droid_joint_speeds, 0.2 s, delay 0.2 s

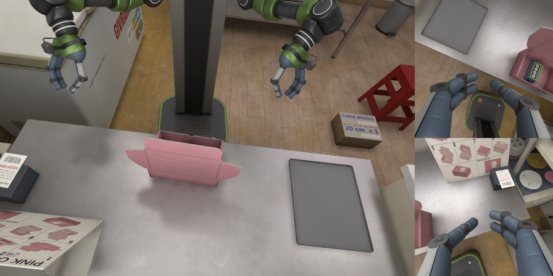R joints 41 -12 124 45 -94 64, 439 -402 1055, 52 -26 -81, -33 -94 9, 20, tips 0 -19 145, 12 18 146, -12 18 146. L joints 26 -14 127 50 -98 83, 437 275 1059, 41 0 -91, 21 -97 9, 20, tips 0 19 146, 12 -19 147, -12 -18 147. Torso joints 785. Base. Camera 955 -34 1624, -51 8 -85, 2 100 8

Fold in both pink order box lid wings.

[-0.42, 0.37, -0.38, 0.56, 0.41, 1.74, 0.84, 0.000, 0.000, 0.000, 0.000, 0.000, 0.000, 0.000, 0.000, 0.000, -0.34, 0.59, -0.70, 0.49, 0.43, 1.34, 0.84, 0.000, 0.000, 0.000, 0.000, 0.000, 0.000, 0.000, 0.000, 0.000, 0.000, 0.000, 0.000, 0.00]
